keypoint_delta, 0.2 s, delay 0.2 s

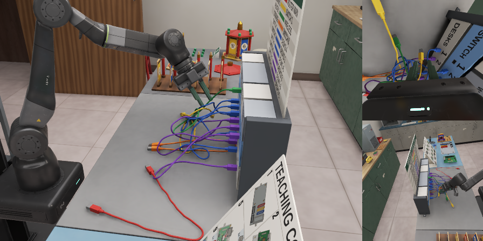R 83 474 1006, 53 82 -23, 83 -45 32, 24. Base. Camera 591, 0 48 88, 100 0 0

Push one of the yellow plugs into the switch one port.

R483552489553471504539458515 B500500500
